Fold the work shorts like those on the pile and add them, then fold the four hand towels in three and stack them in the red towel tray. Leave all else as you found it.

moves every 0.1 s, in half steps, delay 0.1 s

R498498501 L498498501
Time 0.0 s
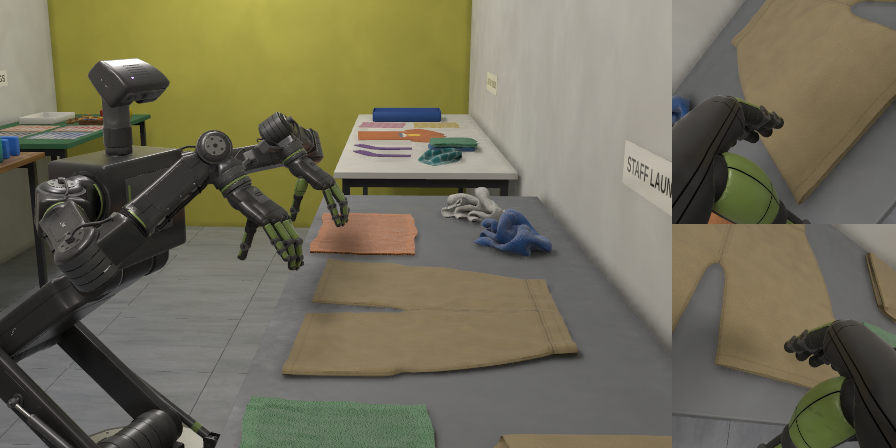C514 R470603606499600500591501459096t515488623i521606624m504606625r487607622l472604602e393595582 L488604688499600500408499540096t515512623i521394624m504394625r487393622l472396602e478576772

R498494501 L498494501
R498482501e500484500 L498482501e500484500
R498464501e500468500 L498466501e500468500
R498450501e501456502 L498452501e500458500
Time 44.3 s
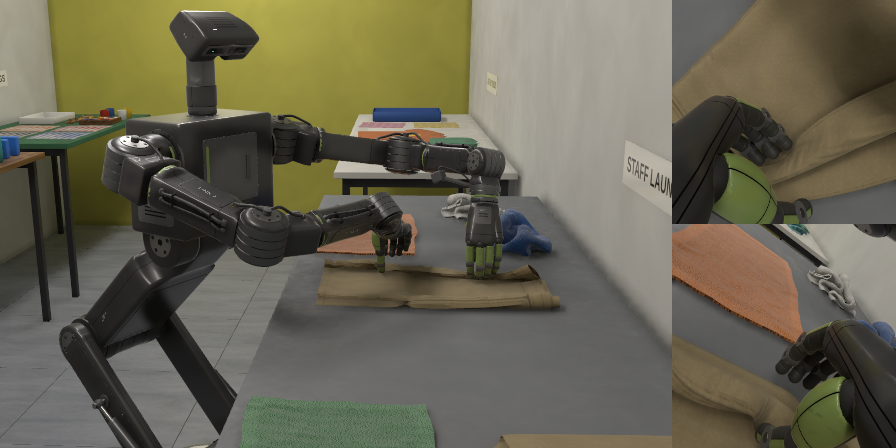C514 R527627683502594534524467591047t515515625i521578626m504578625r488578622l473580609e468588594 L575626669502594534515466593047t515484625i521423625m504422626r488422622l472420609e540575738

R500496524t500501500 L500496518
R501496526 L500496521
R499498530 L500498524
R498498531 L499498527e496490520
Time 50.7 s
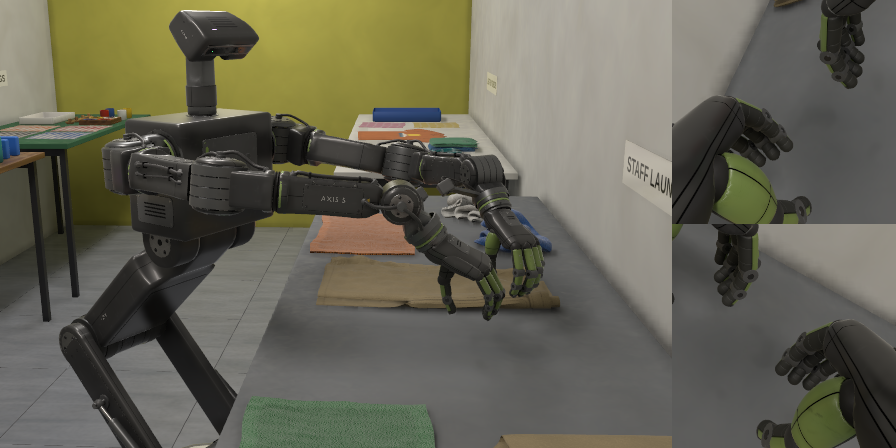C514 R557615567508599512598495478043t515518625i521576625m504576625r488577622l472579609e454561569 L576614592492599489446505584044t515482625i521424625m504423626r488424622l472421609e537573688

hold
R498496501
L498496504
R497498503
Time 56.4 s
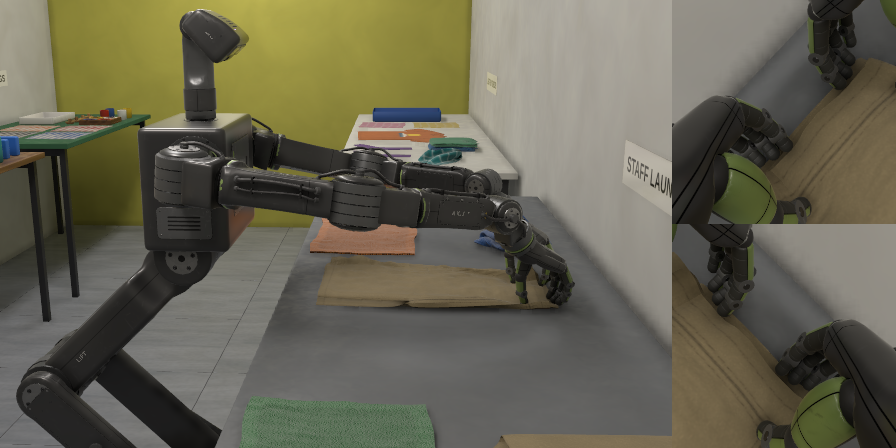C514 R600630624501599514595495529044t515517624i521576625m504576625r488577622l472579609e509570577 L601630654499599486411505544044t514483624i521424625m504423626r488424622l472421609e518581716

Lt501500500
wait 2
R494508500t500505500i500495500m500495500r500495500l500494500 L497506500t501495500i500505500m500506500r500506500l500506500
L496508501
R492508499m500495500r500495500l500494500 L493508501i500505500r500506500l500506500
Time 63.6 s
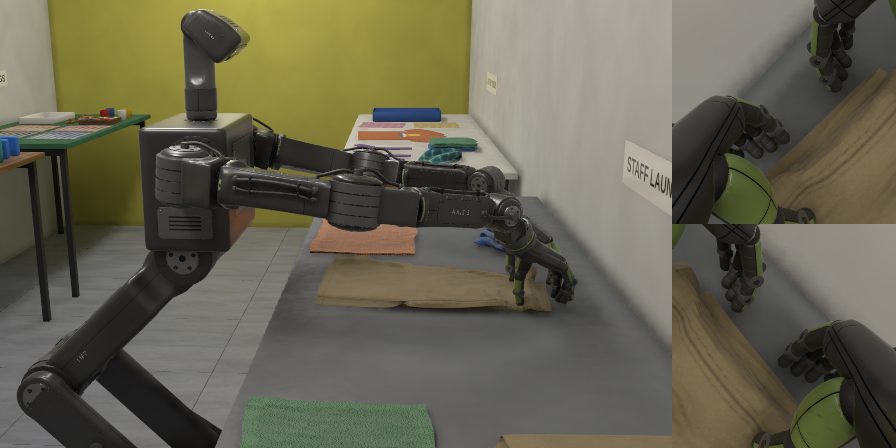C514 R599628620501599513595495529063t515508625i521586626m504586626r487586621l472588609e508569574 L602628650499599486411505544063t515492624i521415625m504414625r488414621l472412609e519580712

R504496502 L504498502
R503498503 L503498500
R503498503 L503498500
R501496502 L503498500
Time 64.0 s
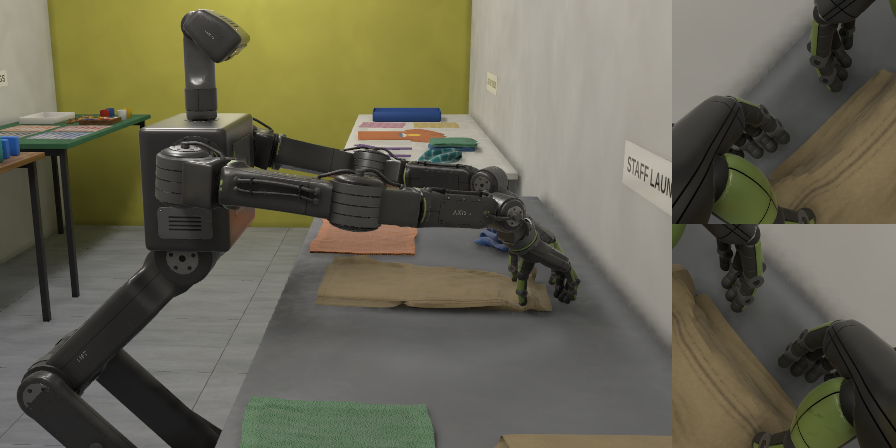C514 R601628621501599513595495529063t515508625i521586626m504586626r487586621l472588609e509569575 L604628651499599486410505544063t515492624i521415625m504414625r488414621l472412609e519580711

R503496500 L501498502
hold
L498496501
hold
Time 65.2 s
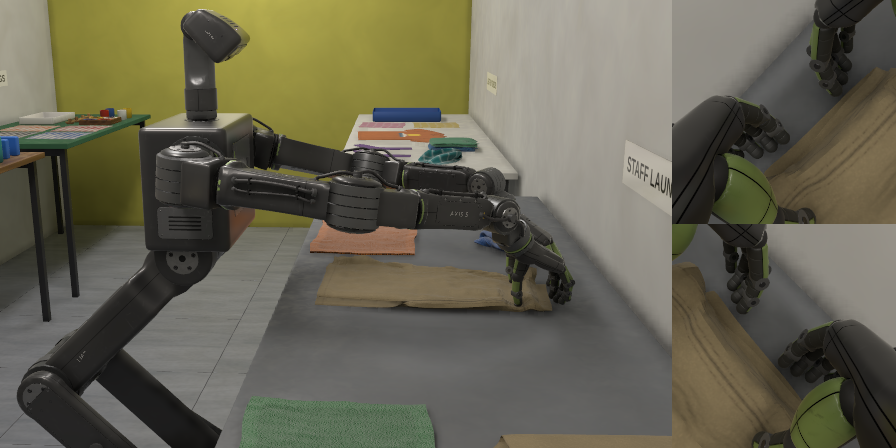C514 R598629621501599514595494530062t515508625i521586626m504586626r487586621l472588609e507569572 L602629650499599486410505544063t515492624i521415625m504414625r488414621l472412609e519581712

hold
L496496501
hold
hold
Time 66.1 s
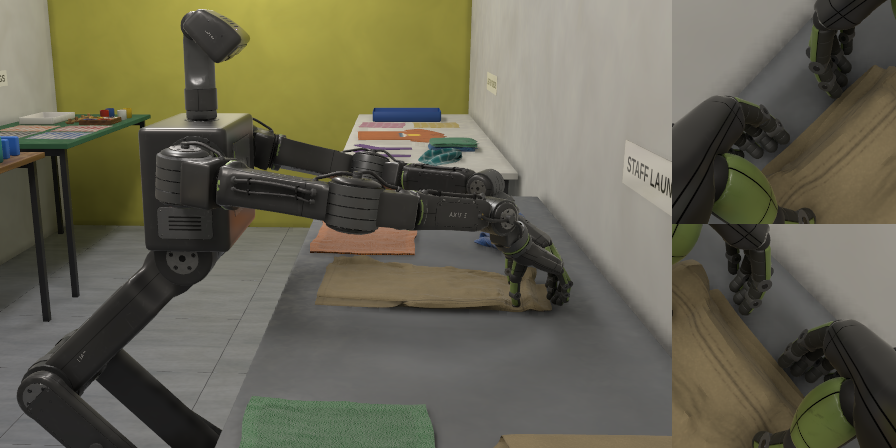C514 R598630621501599514595494530062t515508625i521586626m504586626r487586621l472588609e507570572 L601630650499599486410505544063t515492624i521415625m504414625r488414621l472412609e518581712

R497506503t500499500 L499506498
R497508503t500499499 L499508498
Rt500499499
hold
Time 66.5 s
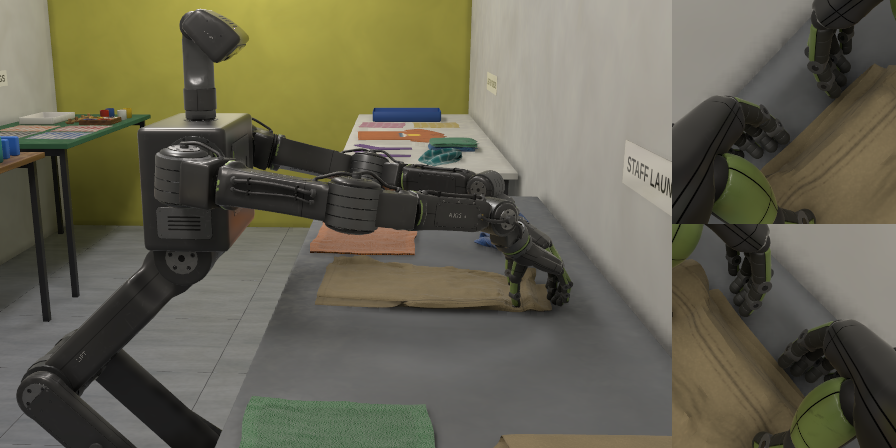C514 R597630621501599514595494530063t515508624i521586626m504586626r487586621l472588609e508570572 L602630650499599486410505544063t514493624i521415625m504414625r488414621l472412609e518581711

L497508500
hold
Rt500500501 Lt501498501
hold
Rt500506501i500496500m500495500r500495500l500494500 Lt501494500i500505500m500505500r500505500l500505500
R494506500 L496508501t501496500
R492508499i500496500m500495500r500495500l500495500 L493508501i500505500m500505500r500505500l500504500
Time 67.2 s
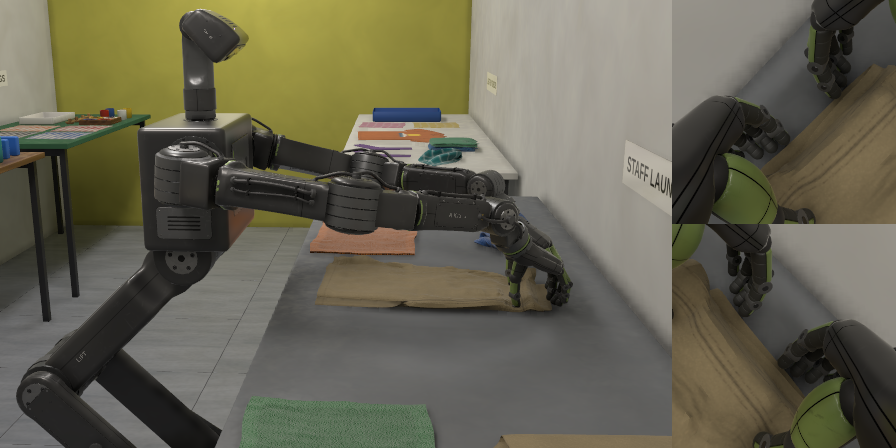C514 R597630621501599514595495530058t514510624i521583626m504582626r487583621l473583609e507570572 L601630650498599487411504544058t514491624i521418625m504418626r488417621l472417609e518581711

R492508499t501505500i500495500m500495500r500495500l500495500 L491508502t501495500i500505500m500505500r500505500l500504500
R493508501t501504500i500495500m500495500r500495500l500494500 L491508502i500505500m500505500r500505500l500504500
R493508501t501504500i500495500m500494500r500495500 L491508502t501496500i500505500m500505500r500505500l500504500
R492508499t501505500i500494500m500494500r500495500l500495500 L491508502t501495500i500505500m500505500r499505500l500504500
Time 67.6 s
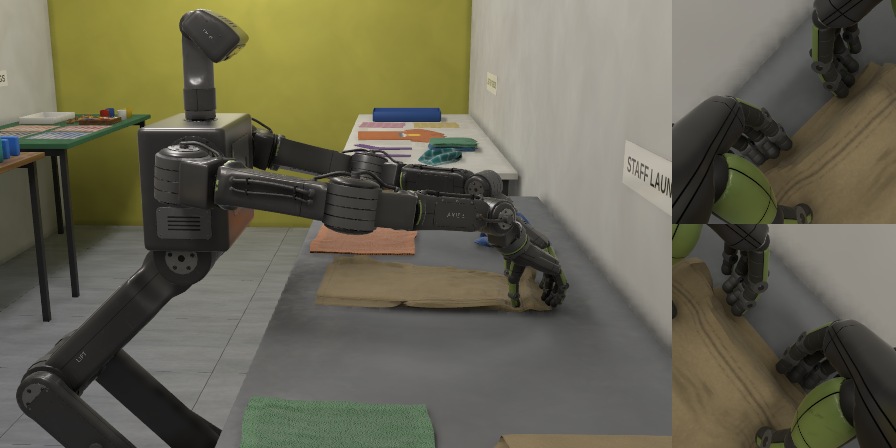C514 R596630621501599514595495530048t514514624i521577626m504576626r487577621l472577609e507570571 L600630650499599487411505544048t514487624i521424625m504423626r488423621l472421609e518582713

R492508499i500494500m500494500r500495500l500494500 L491508502t501495500i500505500m500505500r499505500l500504500
R490508501t501504501i500494500m500494500r500495500 L491508502t502495500i500505500m500506500r500504500l500504500
R491508502t501504501i500494500m500494500r500495500l500495500 L490508501t502495500i500505500m500506500r500505500l500504500
R491508502t501504500i500494499m500494499r500495500l500495500 Li500505500m500506500r500505500l500505500
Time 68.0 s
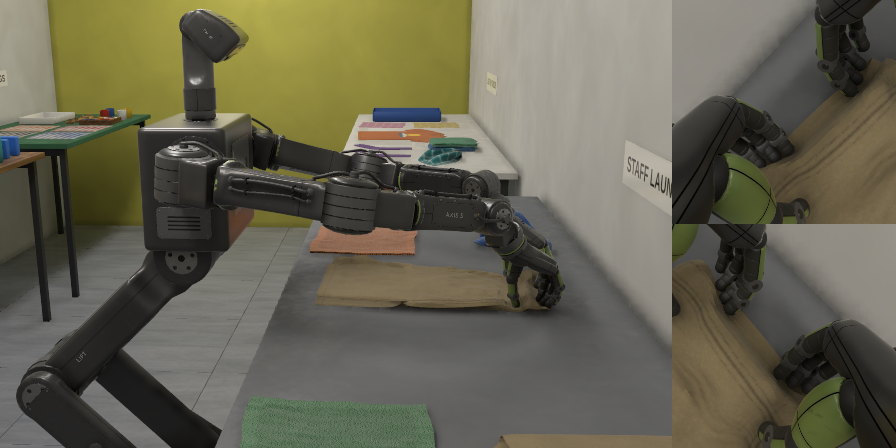C514 R595630621501599514595495530036t514519624i521570626m504569626r487571621l472571609e506569569 L599630650499599487411505544037t514482624i521430625m504430626r487429621l472426609e518582715

R490508501t501505500i500494500m500494500r500495500l500495500 L493510501t501496501i500505500m500506500l500505500
R492508499t502505500i500494500m500494500r500495500l500495500 L491508502t501496501i500505500m500506500r500504500l500505500
R493508501t502504500m500495500r500495500l500495500 L490510503t502496501i500505500m500506500r500504500l500505500
R493508501t501505500i500494499m500494499r500495500l500495500 L491510502t502495500i500505500m500506500r500504500l501506500
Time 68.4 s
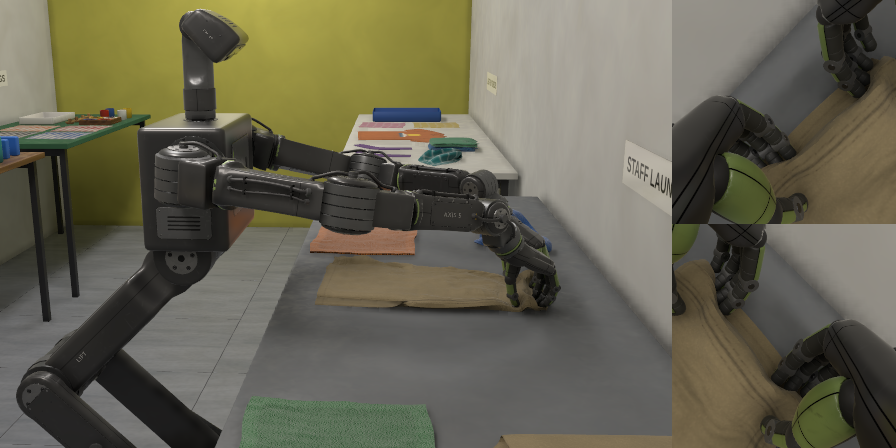C514 R594630621501599514595495530026t514523624i521564626m504564626r487566622l472565609e506569568 L598630650499599486411505544028t513478624i521435626m504436626r487433621l472431609e518583716

R492508499t501505500i500494499m500493499r500495500l500495500 L491510502t502494500i500506500m500506500r500504500l501506500
R492506499i500494500r500495500l500495500 L491510502t502494500i500506500m500507499r500504500l500506500
R490508501t501505500m500494499r500494500l500495500 L491508502t501495500i500506500m500507499r500504500l500506500
R492508499t501505500i500496500m500494499r500494500l501495500 L491508502t501494500i500507499m500507499r500505500l500506500
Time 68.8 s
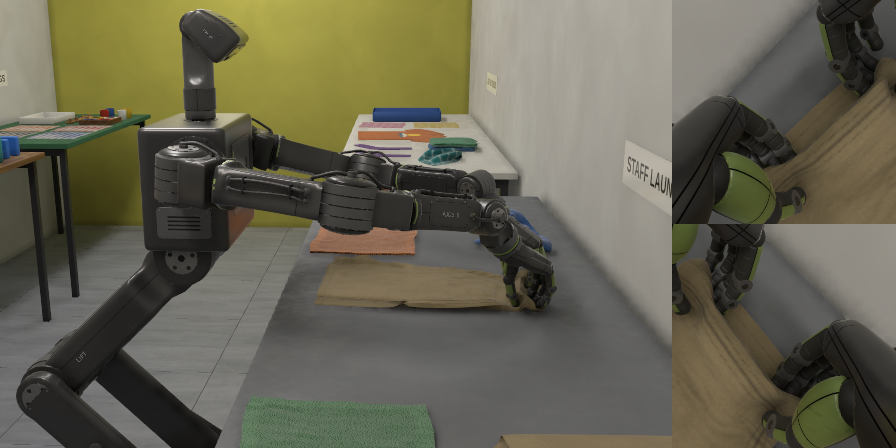C514 R592630621502599514595494530015t514528624i521558626m504559626r487560622l472558609e505569567 L596630651499599486411505544015t514472624i521441626m504443626r487439621l472440610e517583718

R490508498t501505500i500494499m500494499r500494500l501495500 L490510503t501494500i500507500m500506500r500505500l500506500
R490508498t500505500m500494499r500493499l500495500 Lt501494500i500507500m500506500r500505500l500506500
Rt500506500i500494500m500493499r500493499l500495500 L494508502t502494500i500508499m500506500r500505500l500506500
Rt500506500i500495500m500499499r500493499l500495500 Lt502493500i500509498m500506499r500505500l500506500
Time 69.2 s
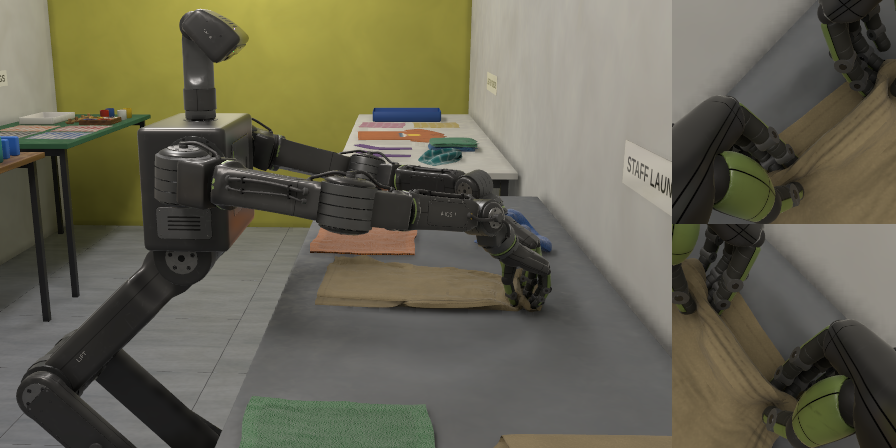C514 R591630621502599514595494530008t515531625i521554626m504555626r487554622l472552609e505568565 L596630651499599486411506544006t514468625i521446627m504448627r487445621l472447610e517583719

Rt500502500i500493499r501493499 L495510504t501494499r500505500
Rt500509498m501495498 Lt502484495i499511496m501507496r500506500
Rt502522493i499488495m501491497 Lt504472489i498516493m501511494
Rt503533486i498482492m501488495 Lt505464483i497521490m501513493
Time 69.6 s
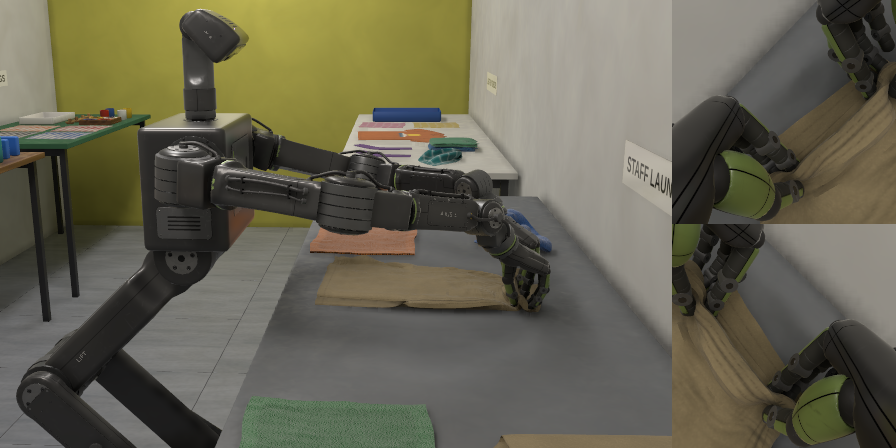C514 R591630621502599515595494530005t515533625i522551626m504554626r487550623l472548609e505568565 L595630651499599486411506544001t514466625i521450626m504450627r487452622l472451610e517584719

Rt504534484i497481491m501488494
L498510507501500502500
Ri499480491
Rt504532485m500487494
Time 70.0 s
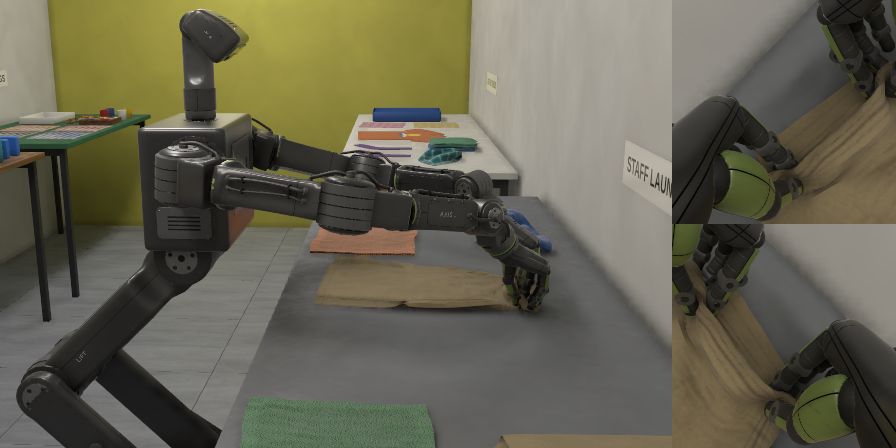C514 R591630621502599514595494530002t516536624i522552626m505554626r487549622l472548609e505568565 L595630651499599486411506544000t515465625i521450626m508450627r487452622l472451610e517584719

hold
hold
Ri497479491
Rt503533485
hold
Rm501487494
Rt504534484
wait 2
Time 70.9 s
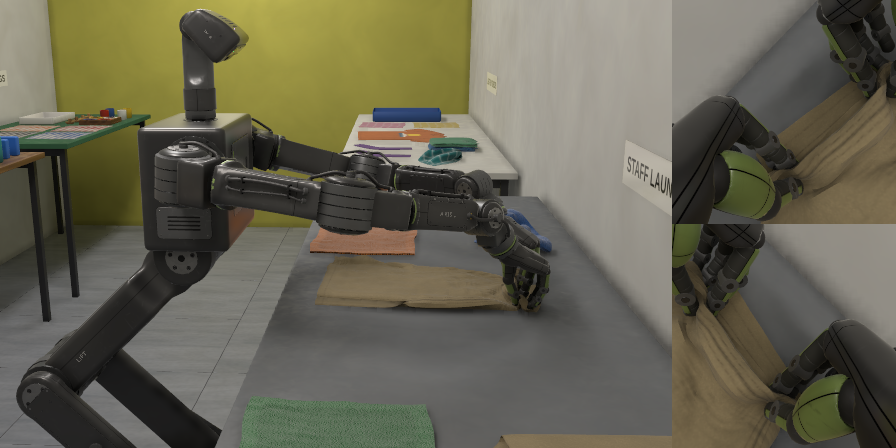C514 R591630621502599515595494530002t515535624i520551626m506553627r487549622l472548609e505568565 L595630651499599486411506544000t515465625i521450626m508450627r487452622l472451610e517584719

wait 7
L500506503
L503502500t503474489i499513494m496507495r500496501l499495501
L504500502t501495497i500493501m496493499r499483502l498487501
L504500502504500502500t500514500i499480501m498477500r499472502l499474500
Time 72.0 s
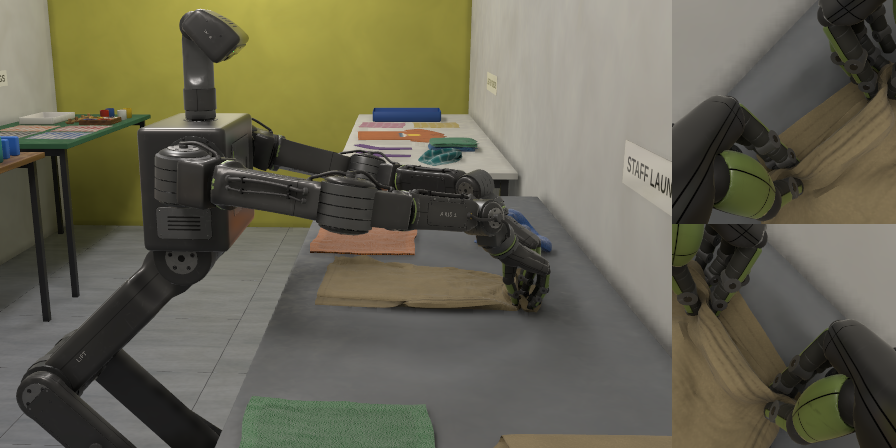C514 R591630621502599514595494530002t515535624i520551626m506553627r487549622l472548609e505568565 L596630650499599486411505544000t515463624i524448626m505448626r487447623l471446610e517583718

R496510498 L506498500t500520500i499475500m499476499r500480500l501476499
L506498498504500502500t500523501i498480499m500481499r502490498
L505498496t500517499m499488498r501495498l502493499
L503498497503500503500t500511499i499497499m500496499
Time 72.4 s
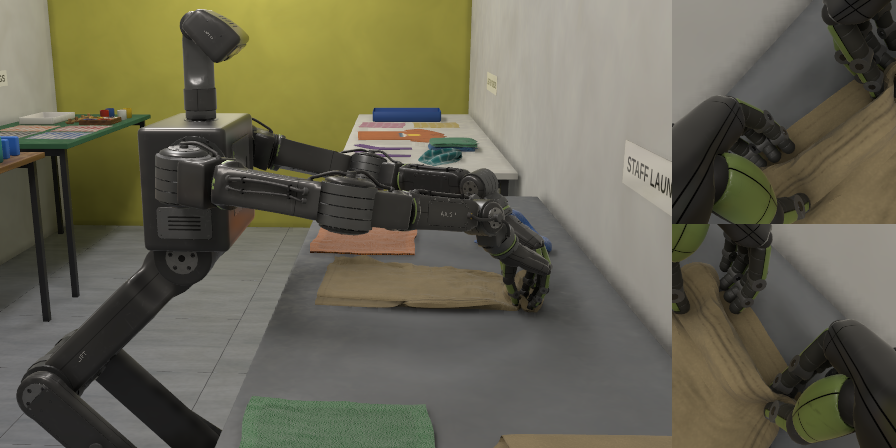C514 R591630621502599514595494530002t515535625i520551626m506553627r487549622l472548609e505568565 L597630650497599489411502545046t515485624i521424626m504424625r488427622l472422609e518582715

L503498497504500502500m500499500
L503498497504500502500t499500501i500502500m500499501r500502500l500503500
L503498497504500502500t500486500i500506499m500501500r500504500l500504500
L502496499503500503500t501474497i500511498m500504499
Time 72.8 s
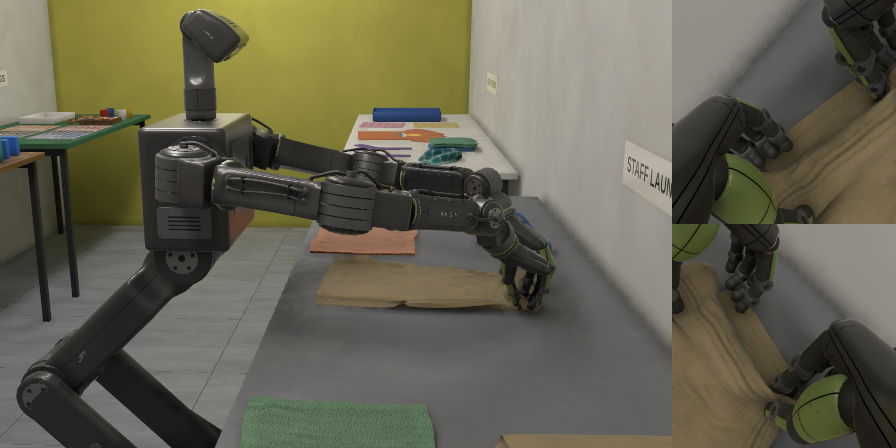C514 R591630621502599514595494530002t515535625i520551626m506553627r487549622l472548609e505568565 L598630650495600491411500545051t515489624i521424625m504422625r487425622l472423609e518581712

L502496499503500503500t502467493i500515497m500507499
L502498499504500502500t502479495i500510498m500507499r500503500l500503500
Lt500495499i500504500m500505500r500505500l500506500
L500498500503500500500t499505502m500504500r500507500l500508500
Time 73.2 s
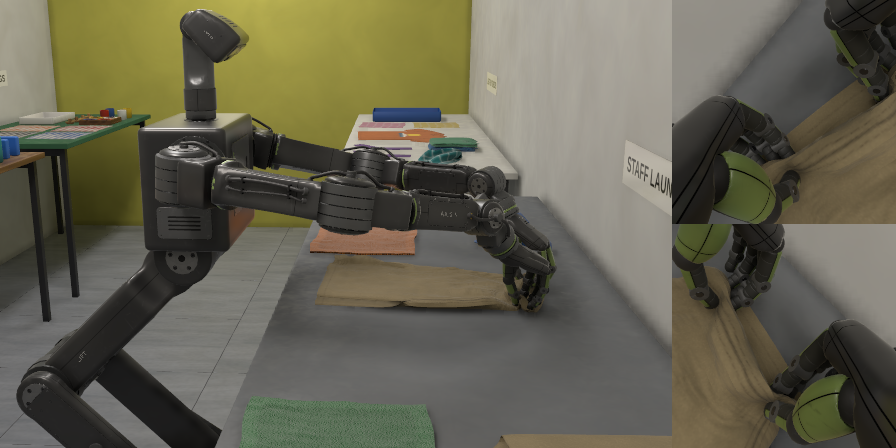C514 R591630621502599514595494530002t515535625i520551626m506553627r487549622l472548609e505568565 L599630650493600494411497545011t517460620i521438623m504430624r487430622l472428609e519579709

L500498500t499507503i500499501m500502501r500506500
Lt499507503i500499501r500504500l500504500
Lt499506502i500498501r500503500
Li500499501m500501500l500502500
